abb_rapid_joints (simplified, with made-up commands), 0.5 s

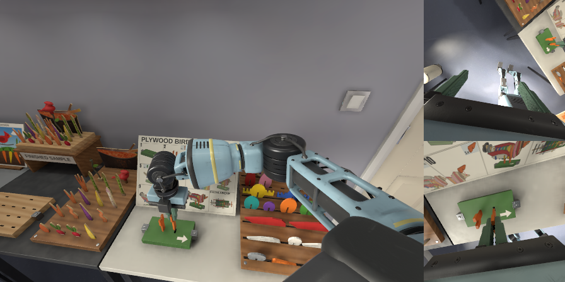R joints 98 23 -94 87 -98 82 -80, 506 -91 91, 0 1 -100, -58 -81 0, 6. L joints 7 132 38 111 137 -94 41, 344 304 460, 0 0 -100, 0 -100 0, 110. Torso joints 477. Base. Head -28 32. Camera 143 -43 600, 74 -40 -53, -48 -88 0
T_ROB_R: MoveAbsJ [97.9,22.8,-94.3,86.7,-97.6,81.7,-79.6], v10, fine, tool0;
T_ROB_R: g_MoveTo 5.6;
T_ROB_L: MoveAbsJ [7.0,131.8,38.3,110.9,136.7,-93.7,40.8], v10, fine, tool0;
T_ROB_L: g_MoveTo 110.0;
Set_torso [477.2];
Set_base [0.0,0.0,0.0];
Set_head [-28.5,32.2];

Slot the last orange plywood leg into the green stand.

T_ROB_R: MoveAbsJ [96.6,26.4,-93.9,91.3,-100.3,77.3,-78.5], v40, fine, tool0;
T_ROB_R: g_MoveTo 0.2;
T_ROB_L: MoveAbsJ [7.0,131.7,38.3,110.9,136.7,-93.7,40.8], v10, fine, tool0;
Set_base [0.0,0.1,0.0];
